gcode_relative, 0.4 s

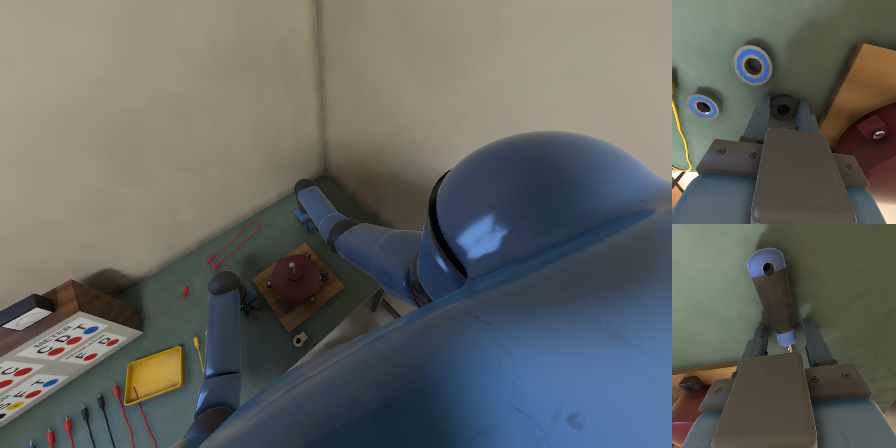R 605 -325 13, 0 0 -100, 2 -100 0, 52. L 460 33 14, 0 0 -100, 3 -100 0, 39. Base. Camera 86 -45 880, 44 -35 -83, -62 -78 0

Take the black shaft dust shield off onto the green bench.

T1 G91 G1 X-0.3 Y0.1 Z-0.3 A0.0 B0.0 C0.0 S17.0
T2 G91 G1 X0.6 Y-0.3 Z0.1 A0.2 B0.2 C0.0 S54.2
